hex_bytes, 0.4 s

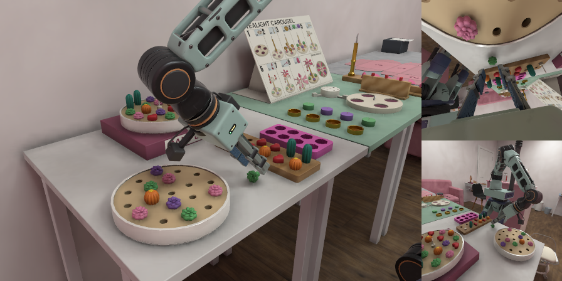R 77 318 599, 51 74 44, -66 1 75, 37. Camera 377, -1 41 91, 100 2 0

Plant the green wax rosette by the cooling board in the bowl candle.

82B8018218007A880FBB6
